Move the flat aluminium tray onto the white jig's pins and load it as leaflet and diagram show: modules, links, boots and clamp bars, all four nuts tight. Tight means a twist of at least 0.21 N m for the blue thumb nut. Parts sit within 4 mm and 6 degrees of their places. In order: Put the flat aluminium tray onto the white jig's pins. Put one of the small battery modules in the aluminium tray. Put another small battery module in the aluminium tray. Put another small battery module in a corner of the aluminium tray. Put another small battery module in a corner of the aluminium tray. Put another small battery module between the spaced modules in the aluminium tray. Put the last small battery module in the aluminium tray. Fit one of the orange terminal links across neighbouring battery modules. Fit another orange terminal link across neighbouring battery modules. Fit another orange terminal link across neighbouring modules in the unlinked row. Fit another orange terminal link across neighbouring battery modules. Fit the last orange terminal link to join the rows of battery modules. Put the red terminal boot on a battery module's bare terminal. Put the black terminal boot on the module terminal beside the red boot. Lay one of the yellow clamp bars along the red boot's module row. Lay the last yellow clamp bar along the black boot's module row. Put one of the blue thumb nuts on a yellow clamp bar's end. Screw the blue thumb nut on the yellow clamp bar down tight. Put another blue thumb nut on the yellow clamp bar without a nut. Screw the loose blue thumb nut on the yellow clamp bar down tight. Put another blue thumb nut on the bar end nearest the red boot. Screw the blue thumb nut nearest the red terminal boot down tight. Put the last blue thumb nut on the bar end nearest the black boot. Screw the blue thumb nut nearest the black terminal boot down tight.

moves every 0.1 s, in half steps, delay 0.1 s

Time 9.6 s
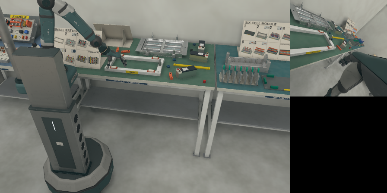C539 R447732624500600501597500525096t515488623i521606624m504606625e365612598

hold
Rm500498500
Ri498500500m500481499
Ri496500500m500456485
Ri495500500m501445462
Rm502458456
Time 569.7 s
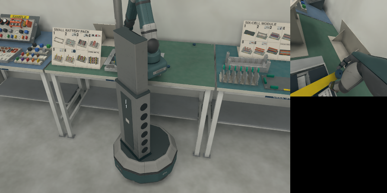C539 R453743731497600492465507593028t515519624i516580626m507544574e491618662

R524500497500506500500i499496500
R523500491500504500500i500493500
R519500487500502500500i501493499
R513500479i501493499
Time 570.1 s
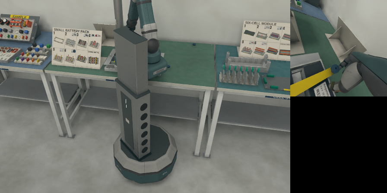C539 R457743730497600492468507594028t515519624i514579626m507544574e492618661

R506500472
R496500472500496500500i502492499
R484500475500492500500i503492499
R471500480500490500500i503492500
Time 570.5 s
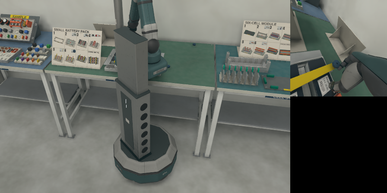C539 R460743726497600492468507595027t515519624i513577625m507544574e494616658

R462500492500490500500
R466502506i501502501
R473502514498496500500i500506501
R479502521i500510502
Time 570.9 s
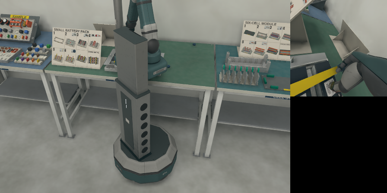C539 R454743724497600492463507593020t515519624i517564624m507544574e491617658

R488502527500500500500i499512502
R498502530500502500500i498515502
R508502527500504500500i498516502
R519500523500506500500i496515501
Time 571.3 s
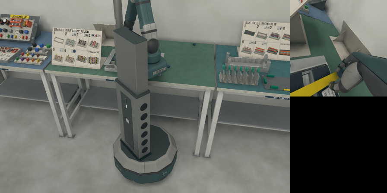C539 R451743728498600491463507592021t515519624i518567625m507544574e490618660

R525500514500506500500i498508500
R524500505500506500500i498501499
R522500497500506500500i500495500
R523500491i500493500
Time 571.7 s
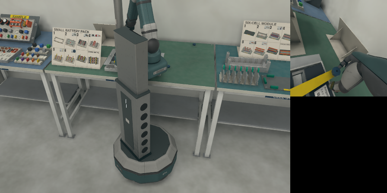C539 R456743731497600491467507594028t515519624i515581626m507544574e492618661

R519500485500502500500i501493500
R513500477i501493499
R506500472500498500500i501492499
R494502472500496500500i501492499
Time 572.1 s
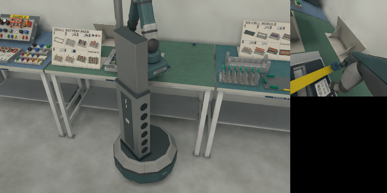C539 R459743728497600492469507595027t515519624i514579626m507544574e493617659

R481500477500494500500i502492499
R473500484500492500500i502495500
R466500494500490500500i502499500
R468502504i501503501
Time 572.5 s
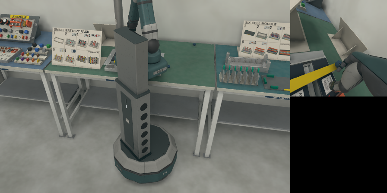C539 R456743723497600492465507593021t515519624i515567624m507544574e492616657

R473502514500496500500i500506501
R481502523i500509502
R488502527500500500500i499512502
R498502528500502500500i498516502
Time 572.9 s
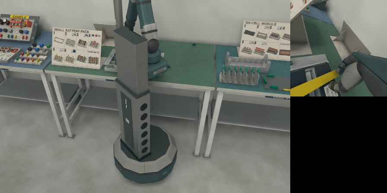C539 R452743726498600492462507592019t515519624i517563624m507544574e491617659

R508502529500504500500i498517502
R519500523500506500500i496517502
R525500516500508500500i496509500
R526500506500508500500i498501500
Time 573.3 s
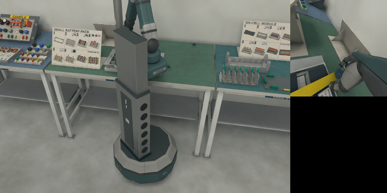C539 R453743730498600492464507593028t515519624i516580626m507544574e490618662

R522500497i500494499
R523500491500504500500i501492500
R519500485
R511500477i501494500
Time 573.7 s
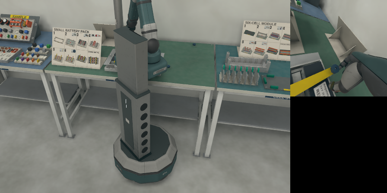C539 R458743730497600492468507595027t515519624i514579626m507544574e492618661

R502500472500498500500i501493499
R492500471500494500500
R482500475500492500500i502493499
R471502482500490500500i503493499
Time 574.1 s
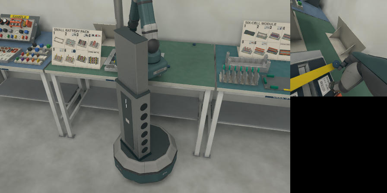C539 R460743726497600492468507594026t515519624i513577625m507544574e493617658

R462502494500490498500i502498500
R466502506498492500500i502503501
R473502516i500507502
R481502523i500510502
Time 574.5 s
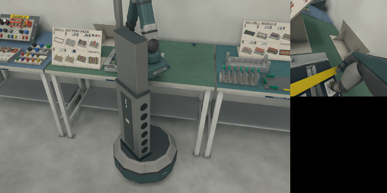C539 R454743724498600492463507592019t515519624i517564623m507544574e491617659

R488502527500500500500i499514502
R498502530500502500500i498517503
R504502524500504500500i498518502
Ri497515501
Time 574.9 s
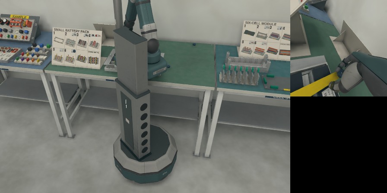C539 R451743729498600492463507593024t515519624i518573626m507544574e490618661

R506500504i497507500
Ri498498500
Ri500493500
Ri500492499
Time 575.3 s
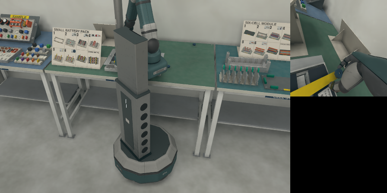C539 R452744730498600492464507593028t515519624i514581626m507544574e490618662

hold
R506500502500502500500i500495499
R512500507500504500500i501495500
R518500505500504500500i501495500
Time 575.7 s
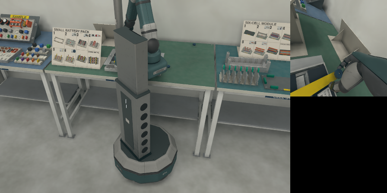C539 R453744731497600492465507593026t515519624i515577625m507544574e490619662

R522500501500504500500i500495500
R524500496500504500500i500494499
R523500491500504500500i500493499
R521500485i500492499
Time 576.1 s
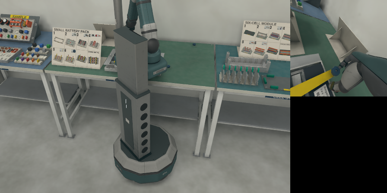C539 R456744731497600492467507594027t515519624i515578626m507544574e492618661

R515500479
R508500474i501491499
R502500472498498500500
R497500480
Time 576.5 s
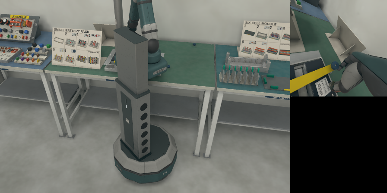C539 R459744727497600492468507595025t515519624i514574625m507544574e493617659

R497500490500498500500
Ri501498500
Ri501500501
Ri501502501
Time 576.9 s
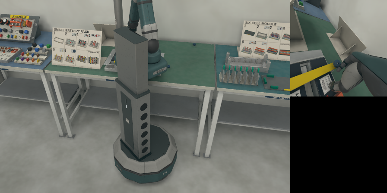C539 R459744725497600492468507594022t515519624i515569624m507544574e493616658

Ri501503501
Ri501504500
Ri501504500
R490500495500496500500i501505500
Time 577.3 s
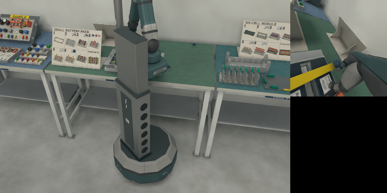C539 R459744725497600492468507594022t515519624i516570625m507544574e493616658

R481500489500494500500i500506501
R475500490500494500500i500507501
R470502498500494500500i500509501
R471502508500494500500i500510501
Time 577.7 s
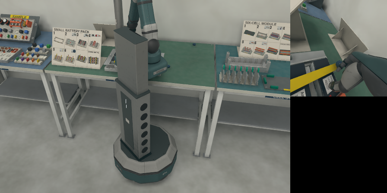C539 R457743723497600492465507593022t515519624i516569625m507544574e493616657

R473502516i500512501
R479502523500498500500i499514501
R486502527i498516501
R498502528i498516501
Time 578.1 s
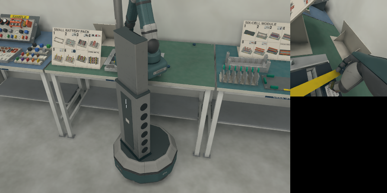C539 R451744726498600492462507592023t515519624i517572625m507544574e490618660

R506500524500504500500i498510501
R507500514i498504500
Ri499494500
Ri500491500
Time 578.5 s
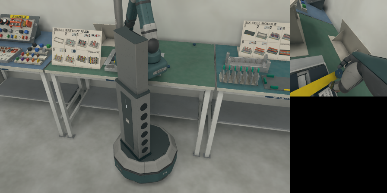C539 R452744730498600492464507593030t515519624i515584626m507544574e490618662

Ri500492500
Ri500495500
R506500502500502500500i501495499
R514500507500504500500i501494499
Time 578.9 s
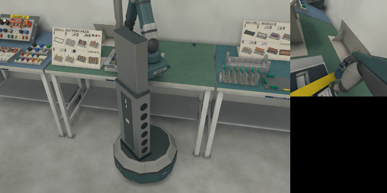C539 R452744730497600492464507593027t515519624i515578626m507544574e490619662

R520500507500506500500
R522498503i500494499
R522498495500504500500
R523500489498504500500i499493499
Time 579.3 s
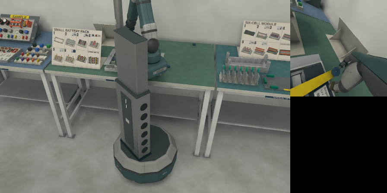C539 R455744731497600492467506594026t515519624i516577626m507544574e491618662

R521500485i500492499
R517500479500502500500
R510500475500500500500i501491499
R500500472500498500500
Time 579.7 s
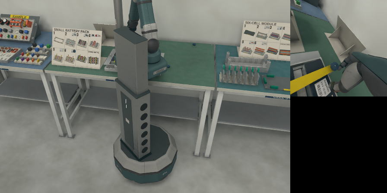C539 R459744729497600492469507595026t515519624i514577625m507544574e493617660

R497500478500496500500i502491499
Ri502490499
R493502492i503490499
Ri501497500
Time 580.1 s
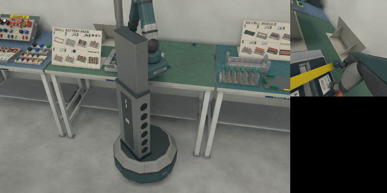C539 R459744725497600492468506594022t515519624i515569624m507544574e493617658

R498500500i501502501
R492500496498498500500i500505501
R485500489498494500500i500506501
R477500489500492500500i500507501
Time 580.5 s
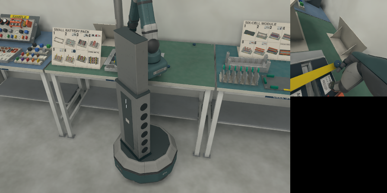C539 R458743724497600491466507594021t515519624i515567624m507544574e493616657

R470502494500492500500i501508501
R470502506500494500500i500509501
R473502514500496500500i500511502
R479504521i500514502
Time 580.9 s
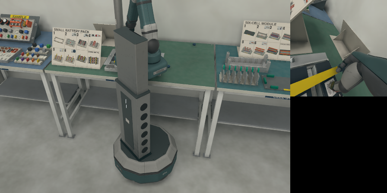C539 R454743724498600492463507592021t515519624i517566624m507544574e492617658

R486502525i499515502
R496502528500502500500i498518502
R502502532500504500500i497521502
R504502528i497526502
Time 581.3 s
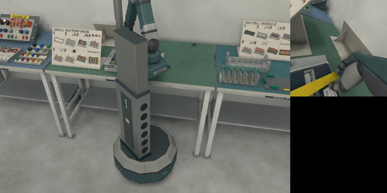C539 R451743727498600491462507592018t515519624i518561624m507544574e490618661

Ri495530501
R509502519i494533501
R509502519500504502500i493535500
Ri493537500
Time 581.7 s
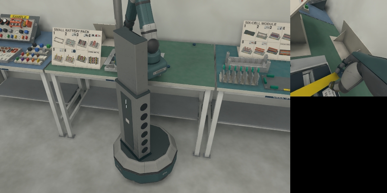C539 R451743727498600491463507592019t515519624i518562624m507544574e490618661

Ri492539499
Ri493538498
Ri492539497
R509504523i492539496
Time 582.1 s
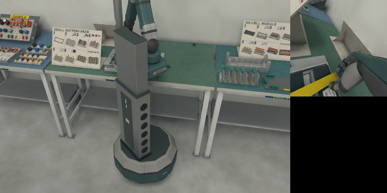C539 R451743727498600492463507592021t515519624i518567625m507544574e490618661

Ri491539496
Ri490538496
Ri490538495
R507502516500502500500i489537495
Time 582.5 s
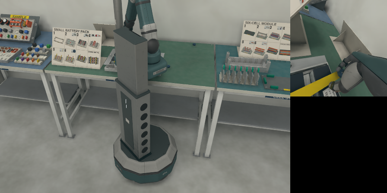C539 R451743727498600492462507592023t515519624i517571625m507544574e490618661

R504500498500500500500i489537495
R503494488500496500500i489535494
R502478492502492496500i494519496
R500470496508484492500i503479503
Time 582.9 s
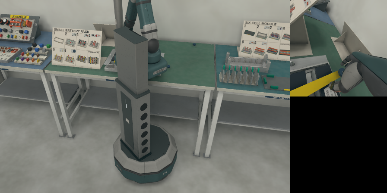C539 R451742725499600492460507591041t515519624i510606621m507544574e491617658

R499478510517472487500i504470504
R501492524521462481500i504474502
R502498530523460477500
R502496526521464479500
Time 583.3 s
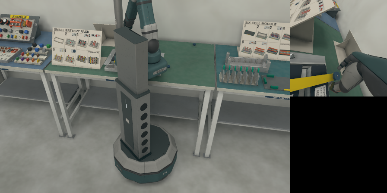C539 R452738730512599509437501578026t515519624i515576625m507544574e492616656

R503496520519468481500
R505498516515476485500
R503500508508488493500
R502500502
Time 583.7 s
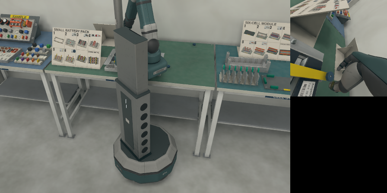C539 R452737734520595522424500566025t515519624i515575625m507544574e491617657

hold
hold
R500516500
R500530498
R500534498
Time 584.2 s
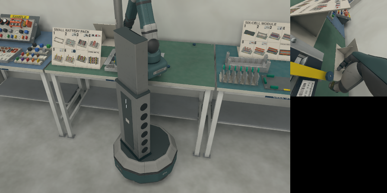C539 R453739734520595523424500565025t515519624i515575625m507544574e491617658

R500526500
R500514500
hold
hold
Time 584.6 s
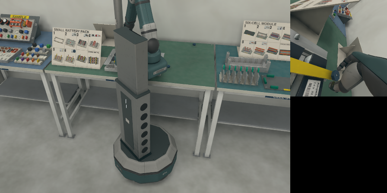C539 R453744734520595523424500565025t515519624i515575625m507544574e489619663

Rt500505500i500495500
Rt500511500i500489500
Rt500511500i500489500
Rt500502500i500497500
